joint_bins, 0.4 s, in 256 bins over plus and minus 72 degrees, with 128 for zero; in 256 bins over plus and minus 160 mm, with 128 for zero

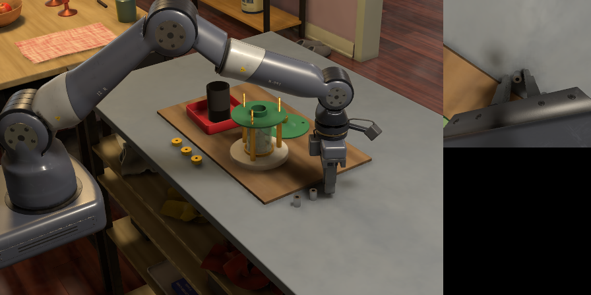R joints 33 62 48 0 70 0, 577 -332 25, 0 0 -100, -54 -84 1, 28. Torso joints 528. Base. Camera -214 -1224 842, 44 73 -52, 85 -53 -4

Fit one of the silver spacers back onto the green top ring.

128 129 128 128 127 128 65 128 128 128 128
